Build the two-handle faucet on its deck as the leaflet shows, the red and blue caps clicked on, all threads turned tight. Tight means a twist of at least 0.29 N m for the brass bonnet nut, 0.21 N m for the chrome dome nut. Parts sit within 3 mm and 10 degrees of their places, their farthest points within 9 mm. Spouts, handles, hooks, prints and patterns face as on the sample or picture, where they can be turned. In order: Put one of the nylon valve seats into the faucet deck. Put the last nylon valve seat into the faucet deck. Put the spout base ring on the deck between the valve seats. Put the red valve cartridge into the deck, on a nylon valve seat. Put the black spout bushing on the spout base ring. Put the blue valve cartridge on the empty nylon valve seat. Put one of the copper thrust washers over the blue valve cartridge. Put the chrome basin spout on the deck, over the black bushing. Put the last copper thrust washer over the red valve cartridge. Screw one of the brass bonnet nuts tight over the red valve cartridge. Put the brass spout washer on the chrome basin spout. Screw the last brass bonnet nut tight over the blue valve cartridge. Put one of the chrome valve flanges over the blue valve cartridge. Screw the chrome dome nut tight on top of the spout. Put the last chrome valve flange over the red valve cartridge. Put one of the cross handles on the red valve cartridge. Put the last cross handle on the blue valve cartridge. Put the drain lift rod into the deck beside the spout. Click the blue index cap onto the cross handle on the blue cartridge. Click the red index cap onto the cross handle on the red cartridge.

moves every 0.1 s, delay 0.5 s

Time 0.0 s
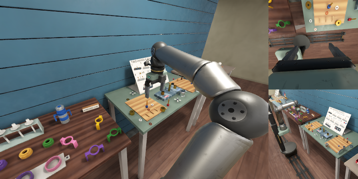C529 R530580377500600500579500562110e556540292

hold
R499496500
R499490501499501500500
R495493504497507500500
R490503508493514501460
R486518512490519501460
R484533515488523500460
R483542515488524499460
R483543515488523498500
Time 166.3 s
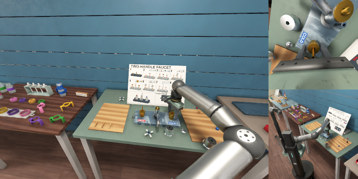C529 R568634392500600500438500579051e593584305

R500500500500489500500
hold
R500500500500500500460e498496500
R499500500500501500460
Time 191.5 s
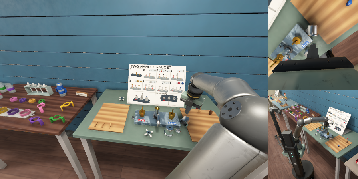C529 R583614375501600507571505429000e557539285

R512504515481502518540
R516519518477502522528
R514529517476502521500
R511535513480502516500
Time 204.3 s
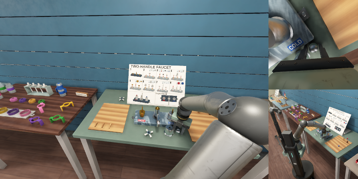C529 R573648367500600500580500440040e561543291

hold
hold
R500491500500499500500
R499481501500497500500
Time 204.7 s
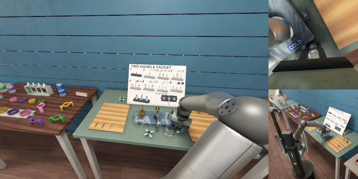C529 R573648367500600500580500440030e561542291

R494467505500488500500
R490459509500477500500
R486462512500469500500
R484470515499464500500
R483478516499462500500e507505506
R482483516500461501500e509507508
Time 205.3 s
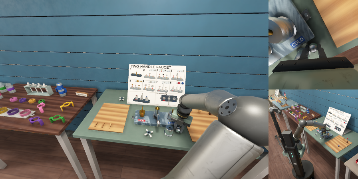C529 R572640368500600500585500447030e559541288

R482487516500461501500
R483489516500461500500
R483489516500461500500
R482489515500461500500
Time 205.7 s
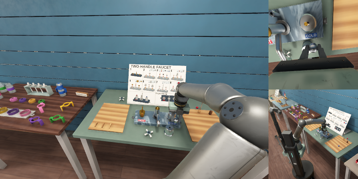C529 R565626374500600500600500496030e560541288

R482490515500461500500
R483490516501461500500
R483490516500461501500
R483490515500461501500
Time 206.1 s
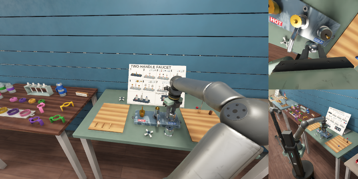C529 R557621382500600499585501553030e566546293

R482491516500461500500
R483492515500463500500
R486497512500470500500
R491500508501479500500
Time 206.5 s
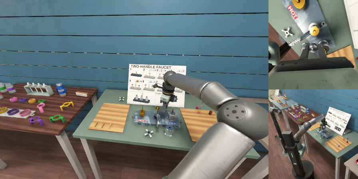C529 R550616388500600499540501591030e570552301

R495501504501489501500
hold
R500500500500500500500
hold
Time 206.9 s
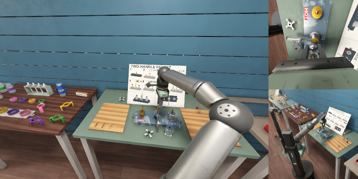C529 R543613395500600499488501599030e572558310

R500500500500500500507
R501504500
R500508500
R500509500
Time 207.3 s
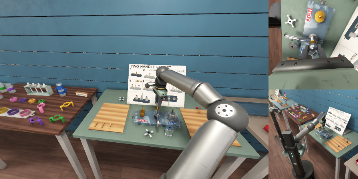C529 R541614396499600500478500598030e572559311

R500509500
R500508499
R500507500
R500504501
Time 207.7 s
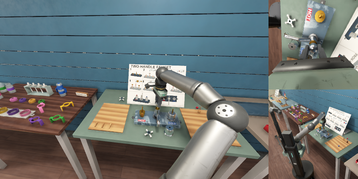C529 R541615396499600500478500597031e573560311

hold
hold
R500504501500522500490
R500504501500543500500
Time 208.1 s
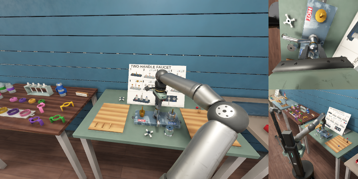C529 R541618396499600500478500597031e573561311

R500503501499551500500
R500503500499552500500
R500503500499551499500
R500503500499551500500
R500503500499552500500e479484498
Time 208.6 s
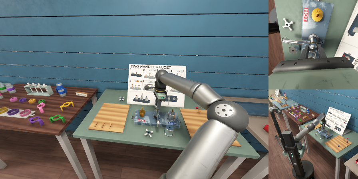C529 R541618396499600500509500600031e571558310

R500503500499552500500
R499503500499552500500
R499502500499552500500
R499502500499551500500
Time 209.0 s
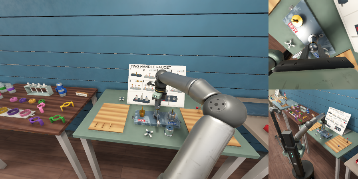C529 R542618396499600500576501565030e564551308

R499502500499551500500
R499502500499552501500
R499502500499552501500
R498502500499551501500e494498502
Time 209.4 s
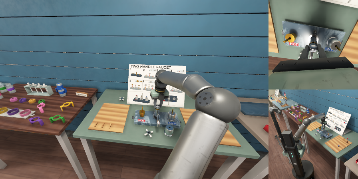C529 R542619396500600501600500493030e555545307

R498501500499552501500e500501501
R498501500499552501500e501502502
R498501500499551501500e501501502
R498501500499552501500e502501502
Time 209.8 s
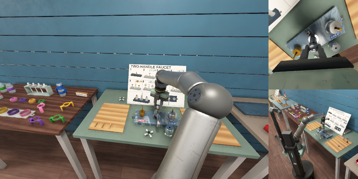C529 R542619396500600500567501426030e549542307

R498501501499552501500e502501502
R498501501499552501500e499501502
R498501501499548501500
R498500501499530501500
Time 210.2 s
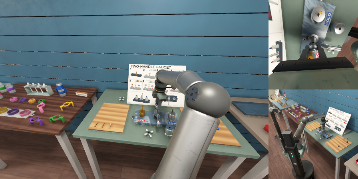C529 R542618396500600500506500400030e548541307

hold
hold
hold
R498501501500500501510
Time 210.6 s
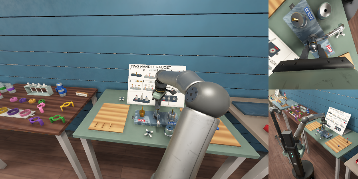C529 R542619396500600500429500430030e547541307

hold
hold
hold
R500500500499488500500
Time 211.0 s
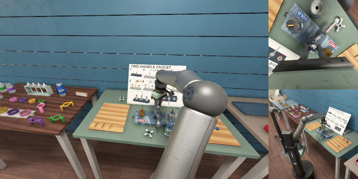C529 R542619395500600500422500437030e546540307

R500500500500466500500
R501500500500451500500
R501500500500447500500
R500500501500446501500
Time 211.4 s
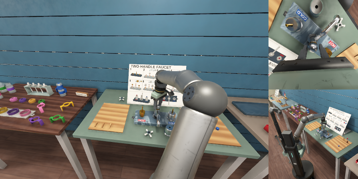C529 R541619396499600500422500437040e546541307

R500500500500446501500
R500500500500446500500e516510501
R500500500501446500500
R500500500500445500500
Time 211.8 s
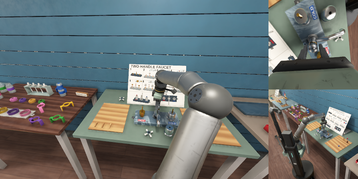C529 R541619396500600500476499403040e553544307

R500501500500446500500
R500501500500446501500
R500500499500445501500
R500500500500446500500
